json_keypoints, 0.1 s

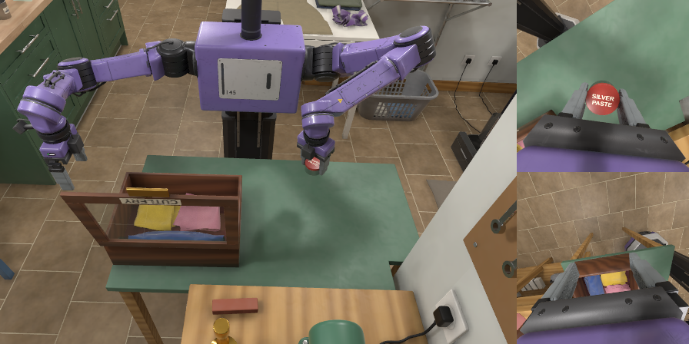R 493 -447 224, 0 0 -100, -100 -1 0, 92. L 381 201 159, -14 13 -98, 64 77 1, 53. Base. Camera 1131 8 931, -68 2 -73, -1 100 4
{"right": {"points": [493.5, -446.2, 344.2, 549.7, -446.0, 224.2, 437.3, -447.2, 224.2]}, "left": {"points": [397.0, 186.0, 277.3, 404.0, 229.1, 159.8, 357.2, 173.0, 159.1]}, "base": [0.0, 0.0, 0.000]}

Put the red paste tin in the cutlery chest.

{"right": {"points": [493.4, -446.3, 344.1, 549.6, -446.0, 224.1, 437.2, -447.2, 224.1]}, "left": {"points": [410.9, 133.1, 292.4, 424.7, 171.0, 174.3, 371.2, 128.3, 174.2]}}
